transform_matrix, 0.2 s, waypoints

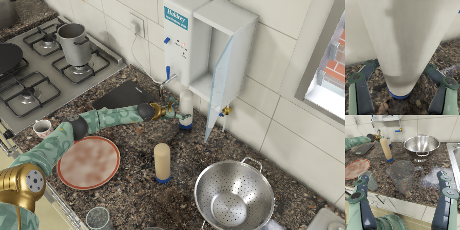R 303 -98 293, 43 85 -31, 88 -47 -7, 83, tips 0 -50 96, 0 49 97. L 473 587 92, 87 35 -35, 37 -93 0, 44, tips 0 27 96, 0 -27 96. Camera 411 -214 1010, 1 65 -76, 100 -1 0
right matrix: 0.205 0.881 0.428 0.303 0.241 -0.469 0.850 -0.098 0.949 -0.071 -0.309 0.293; gripper: 0.083; thumb: 0.000 -0.050 0.096; index: 0.000 0.049 0.097
left matrix: 0.323 0.371 0.871 0.473 0.124 -0.929 0.350 0.587 0.938 -0.005 -0.346 0.092; gripper: 0.044; thumb: 0.000 0.027 0.096; index: 0.000 -0.027 0.096

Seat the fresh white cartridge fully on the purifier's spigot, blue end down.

right matrix: 0.205 0.880 0.428 0.303 0.240 -0.469 0.850 -0.098 0.949 -0.072 -0.308 0.292
left matrix: 0.318 0.374 0.871 0.460 0.129 -0.927 0.351 0.555 0.939 0.001 -0.344 0.096; gripper: 0.029; thumb: 0.000 -0.006 0.082; index: 0.000 0.018 0.069
